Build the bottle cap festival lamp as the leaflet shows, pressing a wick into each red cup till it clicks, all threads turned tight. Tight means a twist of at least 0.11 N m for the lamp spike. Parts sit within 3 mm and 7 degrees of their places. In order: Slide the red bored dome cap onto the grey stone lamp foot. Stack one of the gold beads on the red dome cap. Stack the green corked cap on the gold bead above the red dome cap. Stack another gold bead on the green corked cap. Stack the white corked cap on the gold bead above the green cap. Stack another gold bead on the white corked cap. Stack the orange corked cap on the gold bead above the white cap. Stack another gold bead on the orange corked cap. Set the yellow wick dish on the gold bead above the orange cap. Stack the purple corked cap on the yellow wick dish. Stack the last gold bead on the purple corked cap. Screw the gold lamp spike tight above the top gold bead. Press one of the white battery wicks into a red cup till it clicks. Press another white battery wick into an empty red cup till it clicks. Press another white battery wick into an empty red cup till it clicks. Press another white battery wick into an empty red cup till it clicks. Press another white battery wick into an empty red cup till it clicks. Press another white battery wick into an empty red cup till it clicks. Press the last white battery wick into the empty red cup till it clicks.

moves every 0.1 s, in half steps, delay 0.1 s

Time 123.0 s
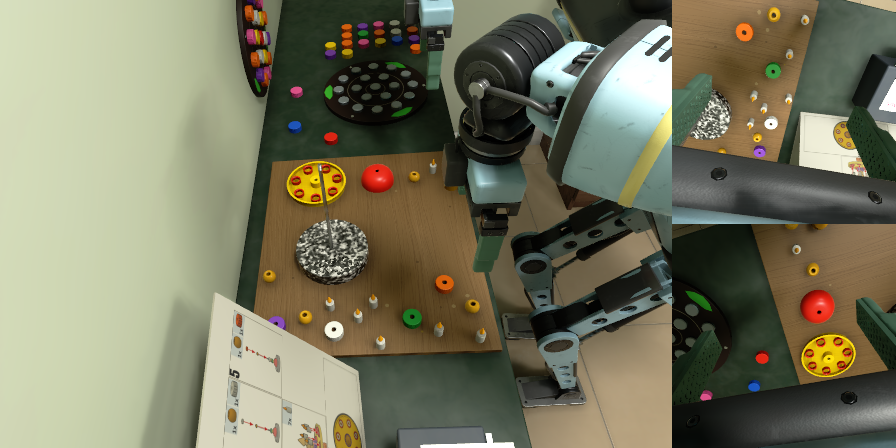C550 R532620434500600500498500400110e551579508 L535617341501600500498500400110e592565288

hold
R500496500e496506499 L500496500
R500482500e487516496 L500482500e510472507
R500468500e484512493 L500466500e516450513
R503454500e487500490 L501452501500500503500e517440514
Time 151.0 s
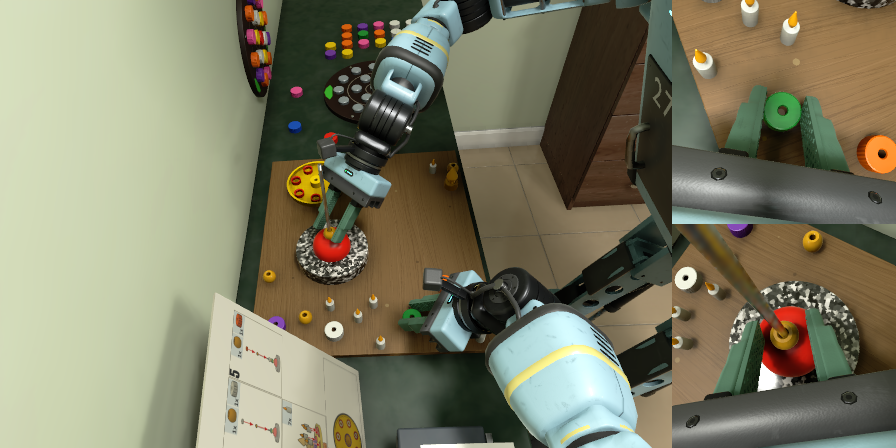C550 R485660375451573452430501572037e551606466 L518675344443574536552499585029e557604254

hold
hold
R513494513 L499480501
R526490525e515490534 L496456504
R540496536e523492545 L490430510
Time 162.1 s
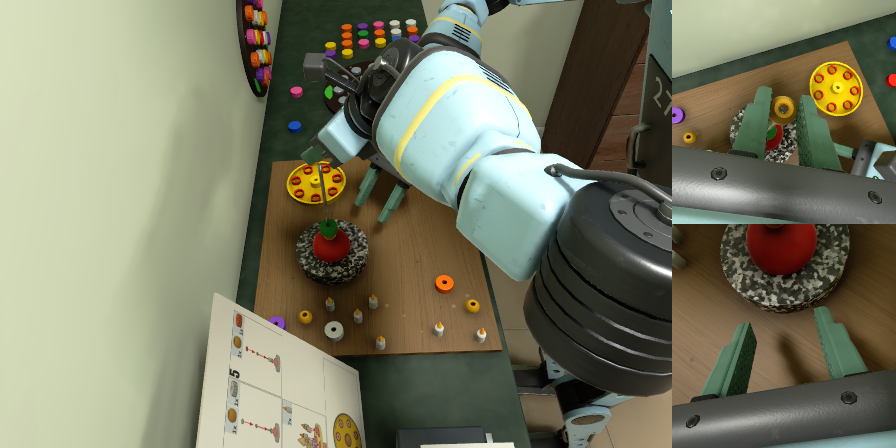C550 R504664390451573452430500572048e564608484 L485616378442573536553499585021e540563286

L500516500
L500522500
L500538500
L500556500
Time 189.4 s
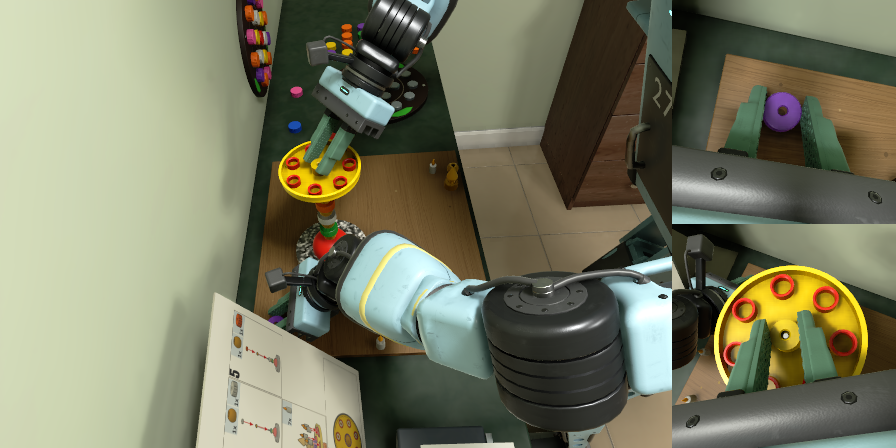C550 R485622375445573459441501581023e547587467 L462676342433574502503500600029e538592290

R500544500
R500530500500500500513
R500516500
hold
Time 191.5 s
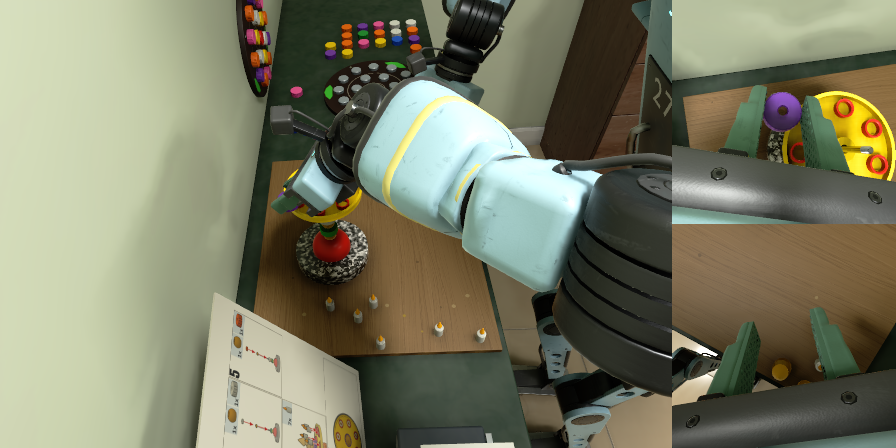C550 R531647413468590472435500576042e576590499 L474621365438574527539499592029e542557284

R571556559515494481500 L518466568500522500500
R563560553515494484500 L520478542500518500500
R544558535514494486500 L513494518
R521544518511496489500 L504496507
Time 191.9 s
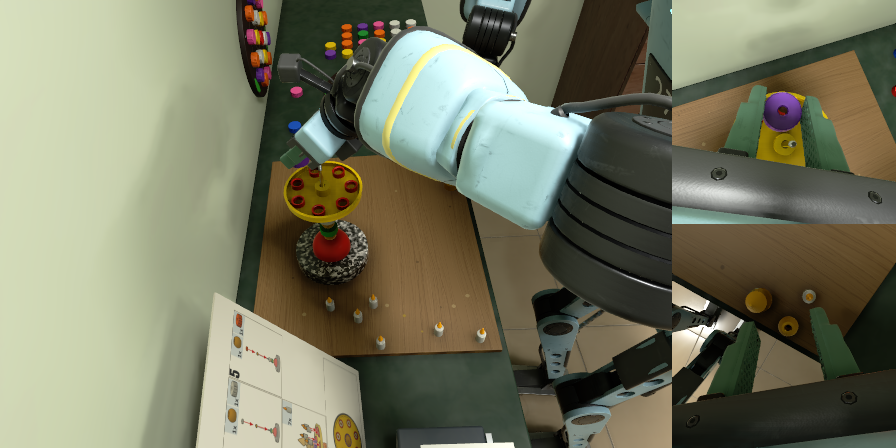C550 R545659426480596482432500573042e586592505 L478615378443574536552499585029e542554291

R507526507507498493500 L500500500
hold
hold
hold
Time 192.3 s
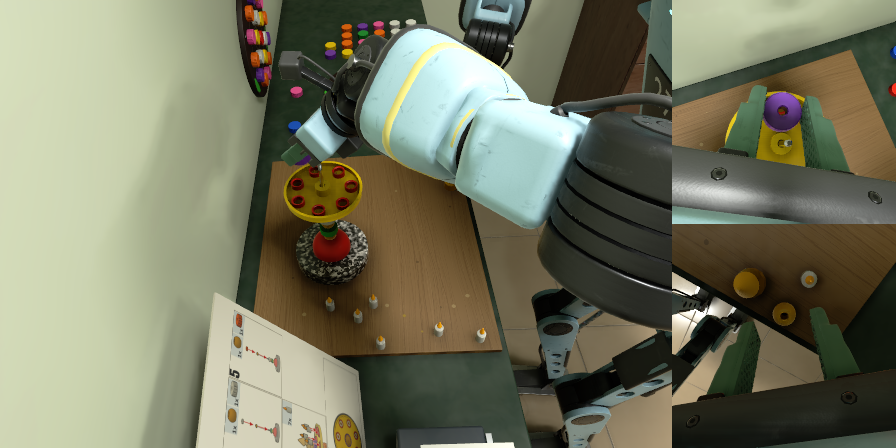C550 R547664427485598485431500572042e585594504 L479615378443574536552499585029e542553291

hold
hold
R499500499 L499500499
L499500499
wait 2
R500520500 L520502503
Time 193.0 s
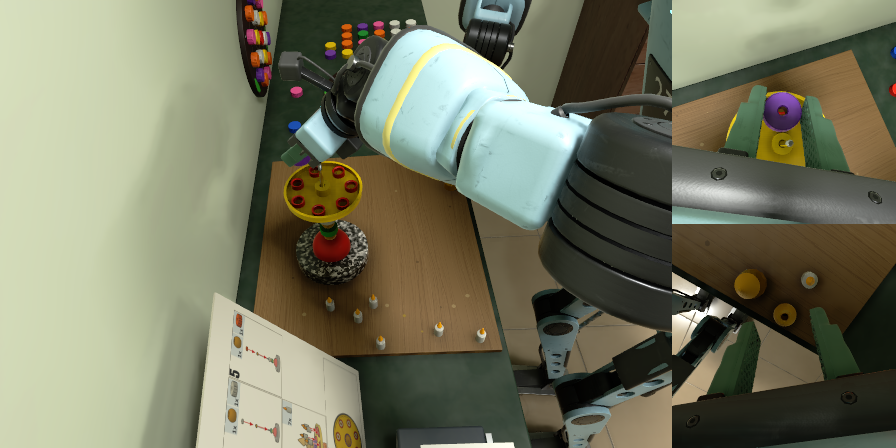C550 R547664427485598485431500572042e585594504 L478615378443574536552499585029e542554291

R501540499 L538504504
R501548499 L534506502499500501500
R499542499e491512494 L520508500
R499530499 L508510500
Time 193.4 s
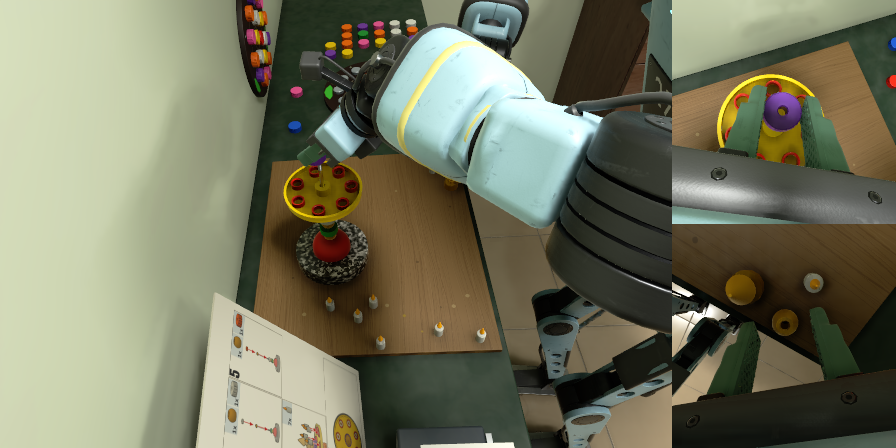C550 R547672427485598485431500572042e584597503 L484616378443574536553500585029e542553290

R499516499 L503512500
R500508500 L500516500
R500504500 L500522500
L500534500
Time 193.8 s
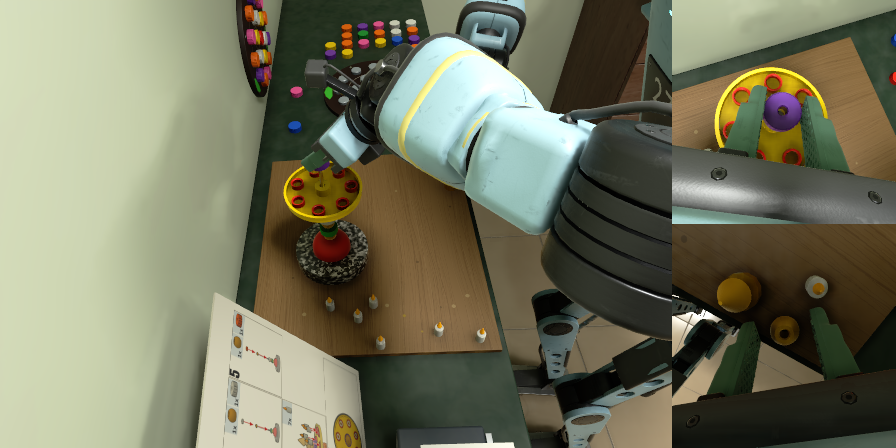C550 R547675426485598485431500572042e583598502 L485619378443574536552500585029e542554290

R500500500499502499460 L500544500e493520504
R500500500499502499460 L499544501e493520507
R499500501500500500460 L500534500500500500515
L500518500
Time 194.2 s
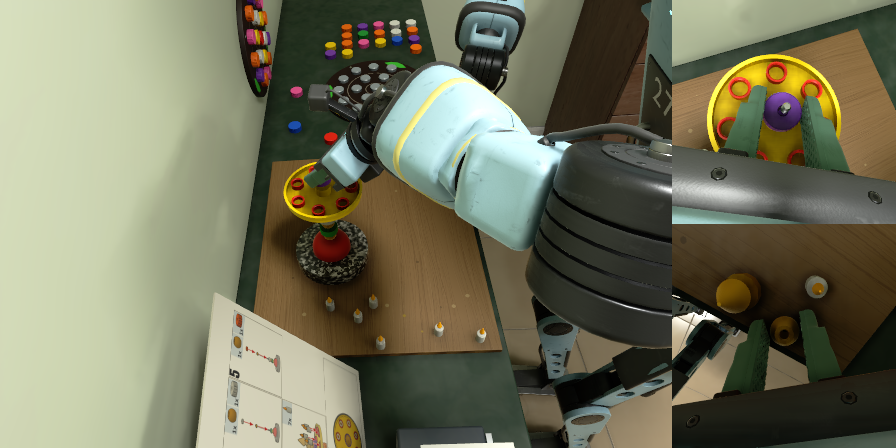C550 R547675426485598485431501573022e583598502 L485628378443574536552500585031e540559291

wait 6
R501502501
hold
hold
R500478500 L520496488
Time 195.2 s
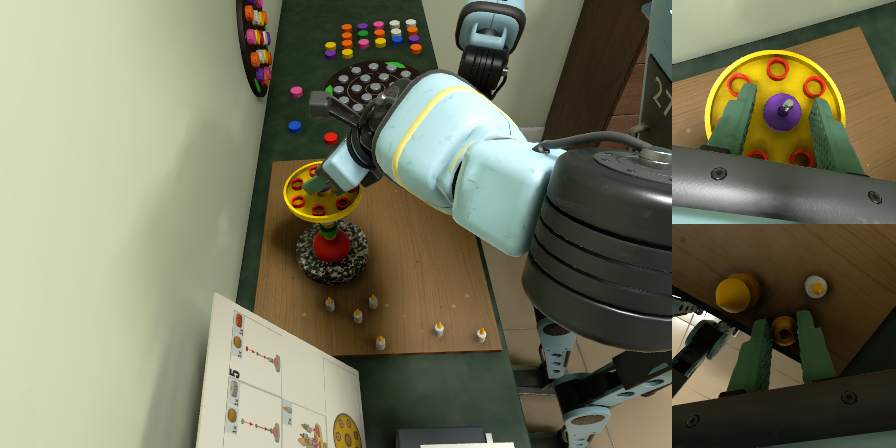C550 R547675426485598485431501572021e583598503 L485629378443574536553500585044e540559291

R499452499 L541492475500500500488
R490424490 L565494457
R483408483 L580508444499500499500
R470404473 L584526437494500489500
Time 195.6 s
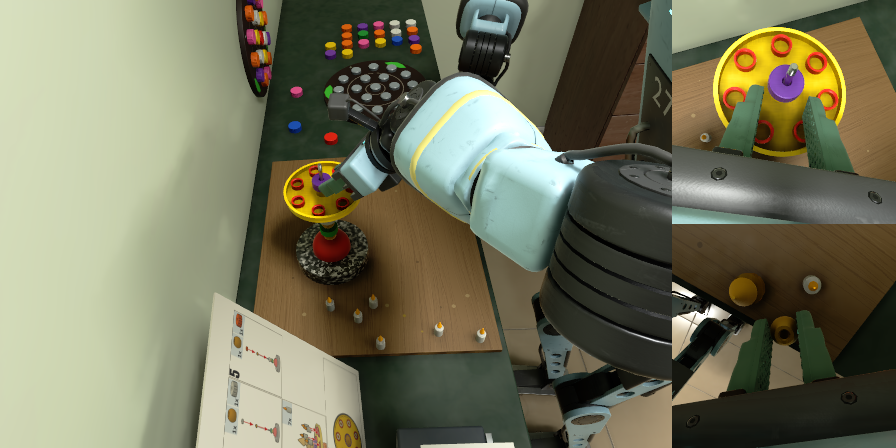C550 R546666426485598485431500573021e584594503 L493628373443574536553500585032e542558284

R456410465e450464477 L586542435488500478500
R441422454e435466464 L586554435483500472500
R434432447 L584558434480500469500
R430440443 L585558433480500466500e512490479
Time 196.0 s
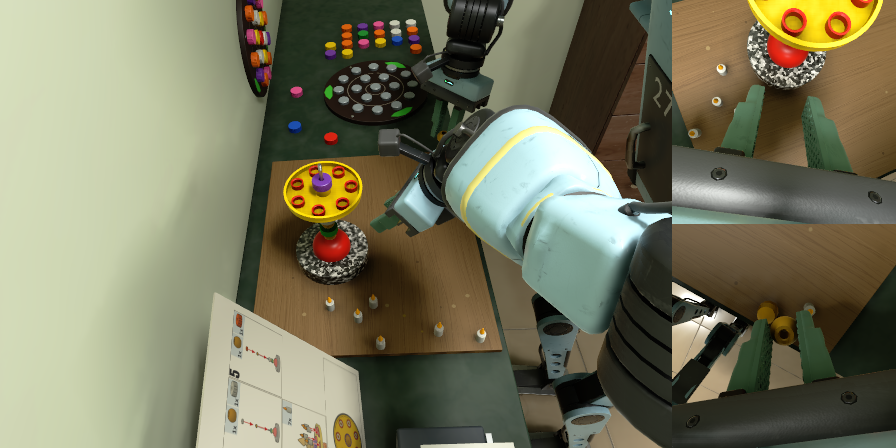C550 R537647419485598485431501572021e574587499 L511636360453583530553499585032e545557274

R426444441 L585556433480500466500
R426446441 L586556435481500468500
R426448441 L586560435480500466500
R426448441 L578562440480500466500e498532482
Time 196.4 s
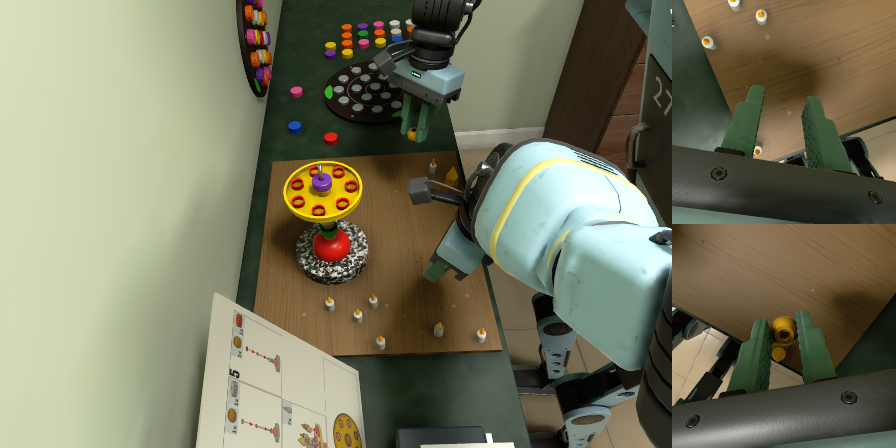C550 R522635406485598485431501572021e559582486 L530648345474595517552499585032e548557269

R424446440 L569564447481500468500e494550483
R426448439 L548558463484500473500e490548496
R426448439 L527546478487500479500e489540506
R427456440 L511526491e493526507
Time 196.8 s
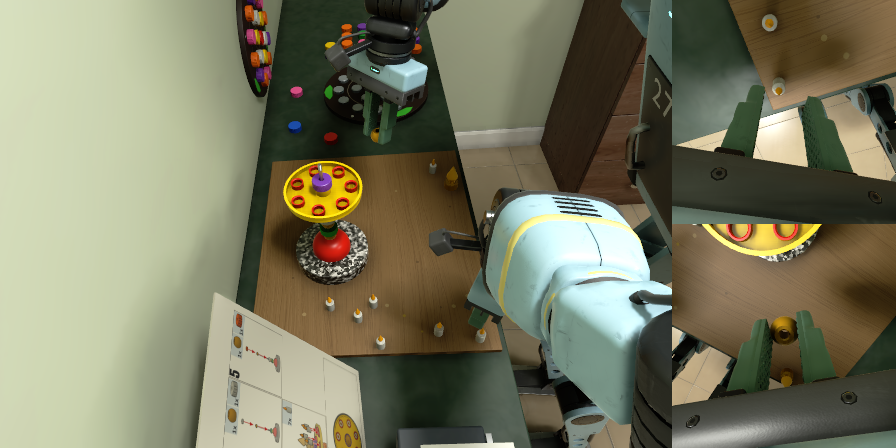C550 R504622392485598485431501572021e546576466 L545661334498600503552499585032e546567267

R431466444 L504510499e499512499
R444478454 L499500501500500500500
R460490467
R480500483
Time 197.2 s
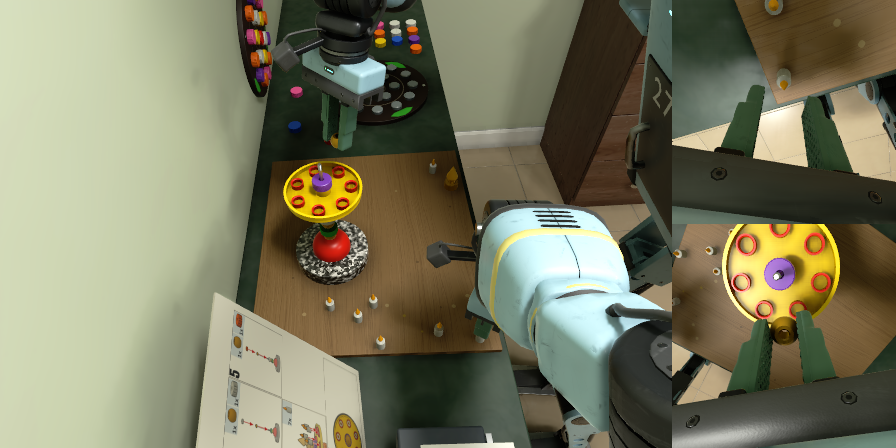C550 R492615381485598485431500572021e542573453 L546664333501600501552499585032e546568267

R493500496
hold
hold
R490504490
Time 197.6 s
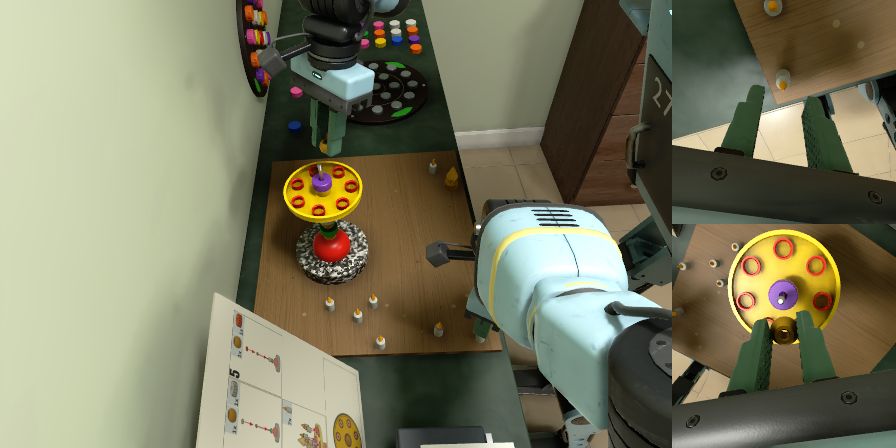C550 R489615379485598485431500572021e541573450 L546664334501600501552499585032e546568267

R480506480
R481508482
R490508490
R497510497
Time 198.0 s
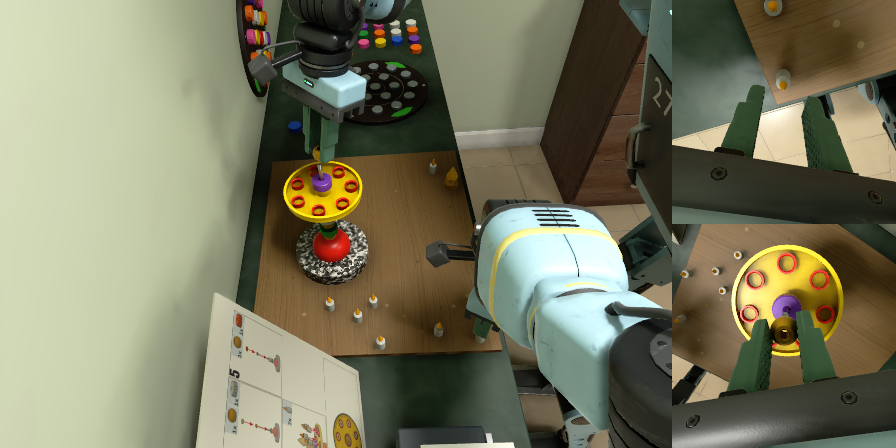C550 R486616376485598485431500572021e540573446 L545664333501600501552499585032e546568267

R499512499
R500516500
R500520500
R500526500
